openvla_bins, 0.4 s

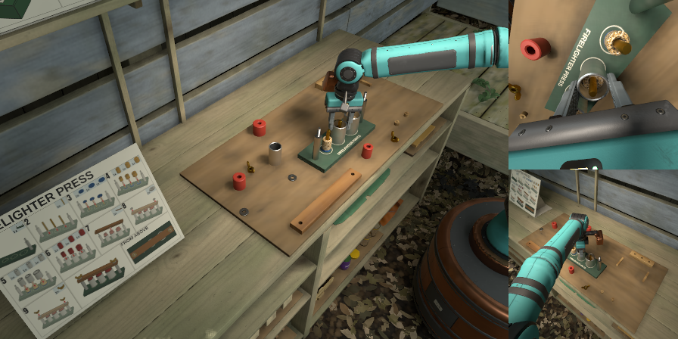R 284 -146 1380, 1 71 70, -100 3 -2, 47. Camera 960, 0 -71 -70

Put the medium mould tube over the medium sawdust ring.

128 128 128 128 128 128 141
